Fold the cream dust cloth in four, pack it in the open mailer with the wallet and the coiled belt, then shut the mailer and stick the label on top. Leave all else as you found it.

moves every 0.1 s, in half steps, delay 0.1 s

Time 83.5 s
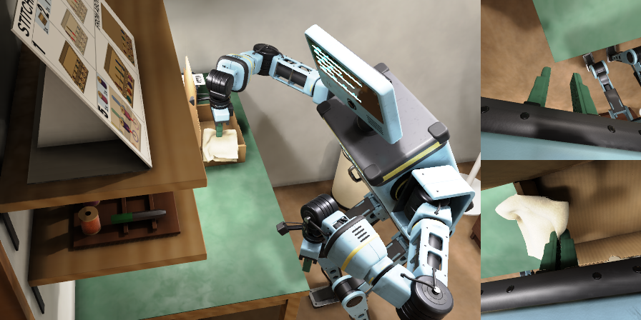C544 R502791583500600500478500598003e540754648 L567792449500600500530500595030e621749396

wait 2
R497514507
R497528514
R495540522
R494544528
R492546533
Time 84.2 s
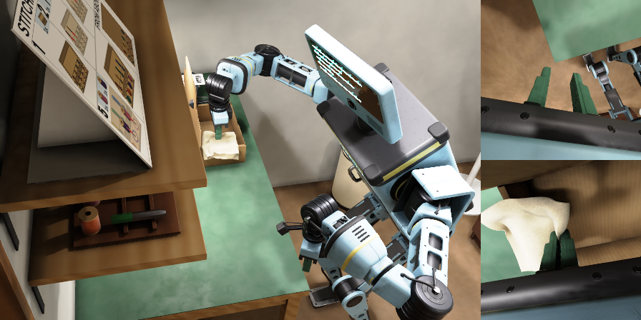C544 R501797586500600500478500598003e542756650 L567792449500600500530500595030e621749396

R492542536
R490538541
R490532544
R489524550500502500500
R488518552
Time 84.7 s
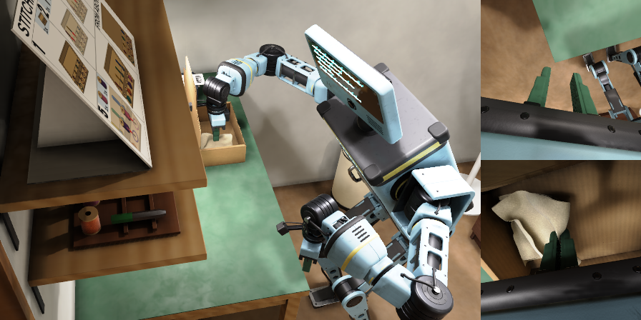C544 R499807597500600500478500598003e548759656 L567792449500600500530500595030e621749396

R486514553
R487510555
R487508555
R486506556
R487504555
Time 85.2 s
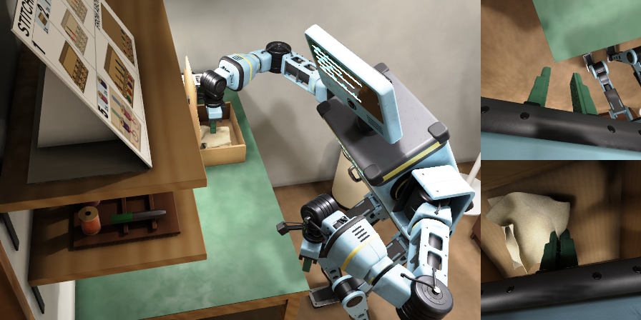C544 R496811612501600500479500598003e554759661 L567792449500600500530500595030e621749396

R488502552
R490502544501500502500
R491502531
R495502518
R499500506
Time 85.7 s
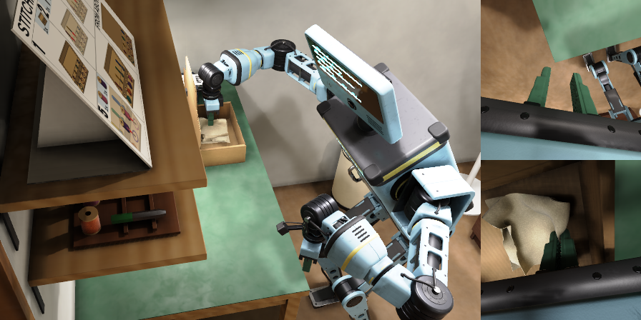C544 R493811623500600500479500598003e559759664 L567792449500600500530500595030e621749396

hold
hold
R500500500500500500529
hold
hold
hold
